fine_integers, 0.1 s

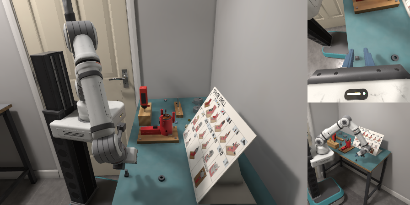R 383 -274 84, -11 66 -74, 99 17 0, 26. Camera 667 -790 564, -28 88 -39, 96 28 -5
38262,-27356,8417,-16161,-19184,-6233,2593

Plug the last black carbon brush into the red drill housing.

37926,-29063,5858,-15876,-18845,-6555,2593
